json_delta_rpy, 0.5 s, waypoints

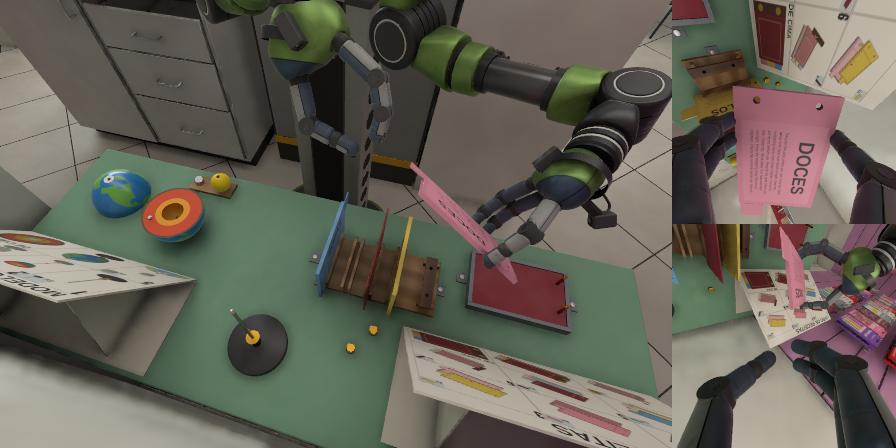R 414 312 391, 32 73 -61, -46 68 57, 17, tips 0 -18 145, 12 16 147, -12 17 147. L 377 492 248, 56 -45 -70, 81 13 57, 98, tips 0 58 146, 12 -57 146, -12 -57 146. Base. Camera 684 419 653, -49 -26 -83, -45 89 -1

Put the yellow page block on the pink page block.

{"right": {"position": {"x": 21.3, "y": 47.1, "z": -9.6}, "rotation": {"roll": 22.9, "pitch": 15.4, "yaw": -21.0}, "thumb": {"thumb_x": 0.0, "thumb_y": -0.3, "thumb_z": 0.1}, "index": {"index_x": 0.0, "index_y": 0.0, "index_z": 0.1}, "middle": {"middle_x": 0.0, "middle_y": -0.5, "middle_z": -0.5}}, "left": {"position": {"x": -64.5, "y": 102.5, "z": -111.2}, "rotation": {"roll": 21.0, "pitch": 25.6, "yaw": 12.7}, "grip": 0.66, "thumb": {"thumb_x": 0.0, "thumb_y": -26.9, "thumb_z": 0.1}, "index": {"index_x": 0.0, "index_y": 22.6, "index_z": 0.1}, "middle": {"middle_x": 0.0, "middle_y": 23.5, "middle_z": 0.1}}, "base": {"forward": 0.0, "left": -0.1, "turn_left": 0.0}}
